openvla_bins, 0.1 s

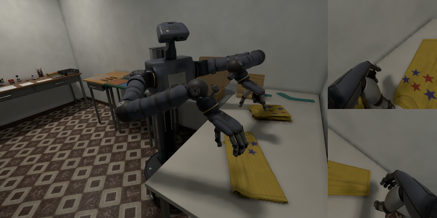R 222 127 564, 11 91 39, 77 17 -61, 47, tips 15 16 125, 21 78 126, 4 78 126, -13 78 122, -27 80 109. L 441 -9 818, 11 91 39, -77 -17 61, 70, tips 15 12 123, 15 -103 125, 6 -43 74, -10 -40 69, -21 -38 60. Base. Camera 561, -8 -90 -42

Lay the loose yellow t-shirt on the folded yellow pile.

128 128 128 128 128 128 152 128 121 127 127 135 127 128 118 116 129 115 116 130 116 123 128 128 128 128 128 128 188 128 128 128 128 128 128 128 128 128 128 128 127 128 128 128 128 128 128
